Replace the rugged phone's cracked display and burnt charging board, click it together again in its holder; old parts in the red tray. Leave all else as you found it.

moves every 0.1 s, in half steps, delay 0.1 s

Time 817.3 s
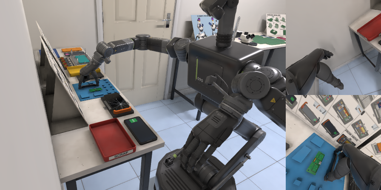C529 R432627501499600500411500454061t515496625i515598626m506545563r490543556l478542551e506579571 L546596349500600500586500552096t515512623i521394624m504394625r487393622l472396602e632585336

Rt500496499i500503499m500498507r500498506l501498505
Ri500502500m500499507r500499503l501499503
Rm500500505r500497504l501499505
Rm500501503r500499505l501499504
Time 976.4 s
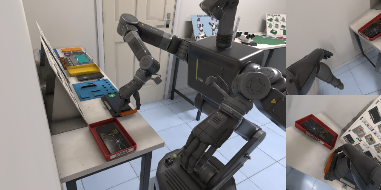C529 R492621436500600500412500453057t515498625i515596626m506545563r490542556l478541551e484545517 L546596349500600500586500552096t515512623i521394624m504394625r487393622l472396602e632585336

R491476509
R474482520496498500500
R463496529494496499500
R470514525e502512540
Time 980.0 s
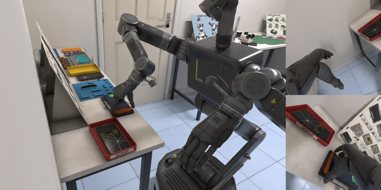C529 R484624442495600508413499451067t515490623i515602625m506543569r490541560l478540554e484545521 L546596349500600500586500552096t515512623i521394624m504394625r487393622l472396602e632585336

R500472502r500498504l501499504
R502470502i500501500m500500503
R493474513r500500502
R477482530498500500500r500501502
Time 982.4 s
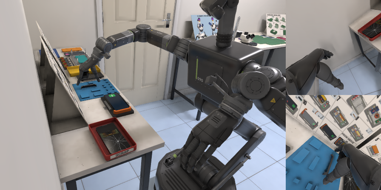C529 R431621502500600500412500452072t515488623i515605624m506543574r490540566l479539559e506565571 L546596349500600500586500552096t515512623i521394624m504394625r487393622l472396602e632585336

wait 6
R502496498
hold
hold
hold
R504506498500502500500
R504514498
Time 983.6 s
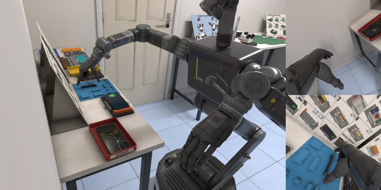C529 R432621501500600500412500452072t515488623i515605624m506543574r490540566l479539559e506564571 L546596349500600500586500552096t515512623i521394624m504394625r487393622l472396602e632585336

R504522498
R502520498
R502518498
R502512500
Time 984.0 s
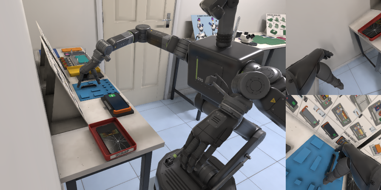C529 R432624501500600500412500453072t515488623i515605624m506543574r490540566l479539559e505565571 L546596349500600500586500552096t515512623i521394624m504394625r487393622l472396602e632585336

R502504500500502502500
hold
hold
Rt500503501i500497501
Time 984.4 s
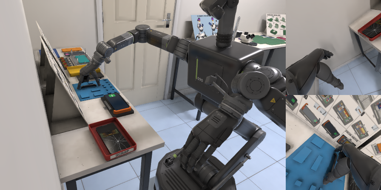C529 R432626501499600500411499454072t515488623i515605624m506543574r490540566l479539559e505565571 L546596349500600500586500552096t515512623i521394624m504394625r487393622l472396602e632585336

Rt500508502i500492502
Rt500512501i500489501
Rt500511500i500494500
Rt500499500i500501500
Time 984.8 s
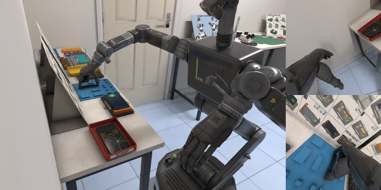C529 R432626501499600500411499454058t516497625i515596625m506543574r490540566l479539559e505565571 L546596349500600500586500552096t515512623i521394624m504394625r487393622l472396602e632585336

Rt499503501i500493502m500500499r500500499
Rt500510502i501485502m500500497r500500497l500500498
Rt501519501i501480501l501500497
Rt501520501m500500497r500500497
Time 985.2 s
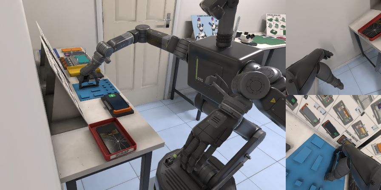C529 R432626501499600500411499454057t515497625i515594626m506543572r490540564l479539558e505565571 L546596349500600500586500552096t515512623i521394624m504394625r487393622l472396602e632585336

Ri500484501m500500497r500500497l501501497
R502496502m500500497r500500497
R502488502t500518501m500500497r500500497l500500498
R502478500i501482501m500500497r500500497l500500498
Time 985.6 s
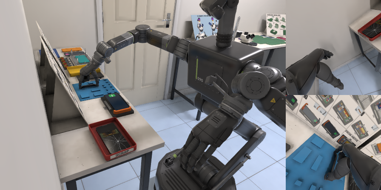C529 R432626501499600500411499454056t516498625i515595626m506543569r490540560l479540555e505565571 L546596349500600500586500552096t515512623i521394624m504394625r487393622l472396602e632585336

R502468498
R502466500m500500497r499501498l500501498
R502474500
hold
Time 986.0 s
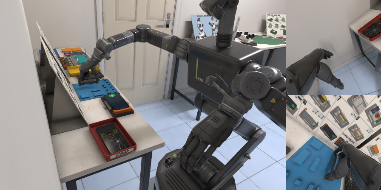C529 R432621501499600500411499454056t515498625i515594626m506543566r490540558l479540552e506565571 L546596349500600500586500552096t515512623i521394624m504394625r487393622l472396602e632585336

Rm500501498r500501499l500501499
hold
hold
R508490495m500501500r500502499
R521482488
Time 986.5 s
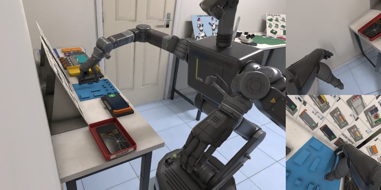C529 R432620501499600500411499454057t515498625i515594626m506544563r490541556l478541551e506565571 L546596349500600500586500552096t515512623i521394624m504394625r487393622l472396602e632585336

R541480471
R560484457
R577490445502500500500
R588496437
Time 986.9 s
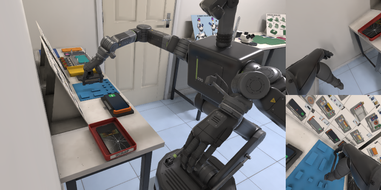C529 R439618496499600500411499454057t515498625i515594626m506545563r490543556l478541551e506565572 L546596349500600500586500552096t515512623i521394624m504394625r487393622l472396602e632585336

R592498436502500500500
R590498436
R583504441502500500500e476482474
R571510450e474482472
